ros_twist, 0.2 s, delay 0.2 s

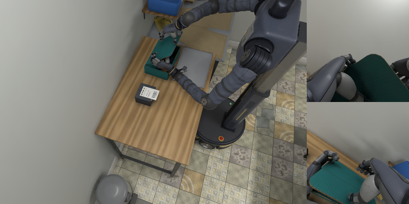R 550 23 259, 0 1 -100, 100 0 0, 69, tips 15 6 124, 21 89 125, 4 89 125, -12 90 121, -27 92 108. L 585 82 207, 61 -72 33, -63 -70 -34, 81, tips 16 14 122, 23 -81 105, 5 -84 111, -13 -79 106, -32 -69 91. Base. Camera 258 923 1217, 19 -42 -89, -92 -39 -1

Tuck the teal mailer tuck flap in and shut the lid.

right_twist: {linear: {x: -0.012, y: 0.003, z: -0.011}, angular: {x: 0.00, y: 0.02, z: 0.01}}
right_gripper: {position: 0.070}
right_thumb: {thumb_x: 0.000, thumb_y: 0.000, thumb_z: 0.000}
right_index: {index_x: 0.000, index_y: 0.000, index_z: 0.000}
right_middle: {middle_x: 0.000, middle_y: 0.000, middle_z: 0.000}
right_ring: {ring_x: 0.000, ring_y: 0.000, ring_z: 0.000}
right_little: {little_x: 0.000, little_y: 0.000, little_z: 0.000}
left_twist: {linear: {x: 0.000, y: 0.000, z: 0.000}, angular: {x: 0.00, y: 0.00, z: 0.00}}
left_gripper: {position: 0.081}
left_thumb: {thumb_x: 0.000, thumb_y: 0.000, thumb_z: 0.000}
left_index: {index_x: 0.000, index_y: 0.000, index_z: 0.000}
left_middle: {middle_x: 0.000, middle_y: 0.000, middle_z: 0.000}
left_ring: {ring_x: 0.000, ring_y: 0.000, ring_z: 0.000}
left_little: {little_x: 0.000, little_y: 0.000, little_z: 0.000}
cmd_vel: {linear: {x: 0.000, y: 0.000}, angular: {z: 0.00}}
